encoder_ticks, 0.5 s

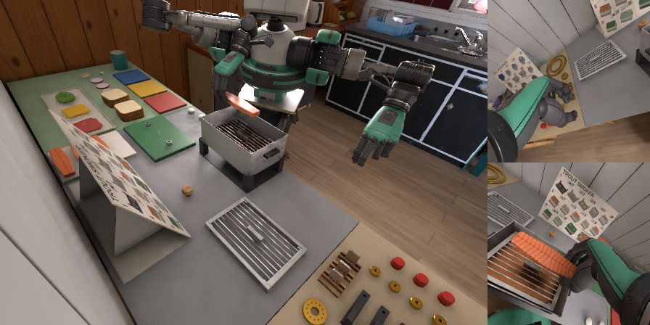R joints 121 33 -85 134 81 -105 122, 365 -34 242, 5 10 -99, 92 -39 0, 34, tips 16 22 124, 21 72 125, 4 70 125, -13 67 121, -28 68 109. L joints 120 90 -94 108 93 -70 4, 480 401 232, -1 0 -100, -97 26 1, 24, tips 15 -28 125, 23 -67 125, 6 -67 125, -10 -40 66, -21 -40 59. Torso joints 227. Base. Camera 1096 291 638, -72 -25 -65, -39 92 7
3420,2422,1080,3567,2966,856,3436,34,16,22,124,21,72,125,4,70,125,-13,67,121,-28,68,109,3409,3077,977,3276,3111,1252,2088,24,15,-28,125,23,-67,125,6,-67,125,-10,-40,66,-21,-40,59,227,0,0,2048

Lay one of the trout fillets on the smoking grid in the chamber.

3433,2306,914,3577,2886,957,3586,19,16,38,120,21,63,123,4,65,123,-13,66,121,-28,68,109,3409,3078,977,3277,3112,1253,2087,23,15,-28,125,23,-67,125,6,-67,125,-10,-40,66,-21,-40,59,228,0,0,2048
